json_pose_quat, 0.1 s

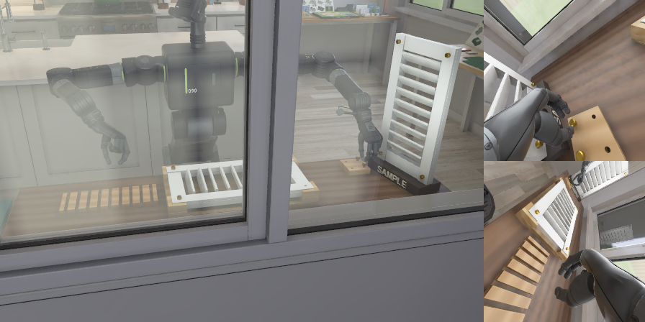R 456 -380 942, 41 -10 -91, 23 97 0, 23, tips 15 28 125, 24 65 125, 6 66 126, -10 40 66, -22 39 59. L 470 577 849, 0 -1 -100, -99 -11 0, 23, tips 15 -27 125, 24 -66 125, 7 -65 125, -10 -40 66, -21 -39 59. Base. Camera 1936 -357 1653, -86 25 -45, 27 96 1
{"right": {"position": [0.456, -0.380, 0.942], "rotation": [0.215, 0.110, 0.970, -0.026], "gripper": 0.023, "thumb": [0.015, 0.028, 0.125], "index": [0.024, 0.065, 0.125], "middle": [0.006, 0.066, 0.126], "ring": [-0.010, 0.040, 0.066], "little": [-0.022, 0.039, 0.059]}, "left": {"position": [0.470, 0.577, 0.849], "rotation": [0.003, 0.746, -0.666, 0.003], "gripper": 0.023, "thumb": [0.015, -0.027, 0.125], "index": [0.024, -0.066, 0.125], "middle": [0.007, -0.065, 0.125], "ring": [-0.010, -0.040, 0.066], "little": [-0.021, -0.039, 0.059]}, "base": [0.000, 0.000, 0.000]}

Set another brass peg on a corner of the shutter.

{"right": {"thumb": [0.014, 0.027, 0.125], "index": [0.024, 0.066, 0.125], "little": [-0.021, 0.039, 0.059]}, "left": {"position": [0.470, 0.578, 0.841], "rotation": [0.001, 0.746, -0.666, 0.002], "gripper": 0.024, "index": [0.024, -0.065, 0.125], "ring": [-0.010, -0.040, 0.065]}}
